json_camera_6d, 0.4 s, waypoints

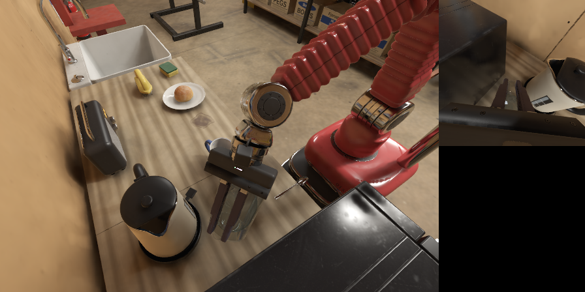R 0 178 426, -29 92 26, -87 -37 32, 22. Camera 618, -4 -61 -79
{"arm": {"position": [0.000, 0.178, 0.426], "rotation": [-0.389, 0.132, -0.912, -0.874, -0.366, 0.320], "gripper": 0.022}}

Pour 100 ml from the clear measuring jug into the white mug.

{"arm": {"position": [0.003, 0.162, 0.420], "rotation": [-0.357, 0.037, -0.933, -0.873, -0.368, 0.320], "gripper": 0.001}}
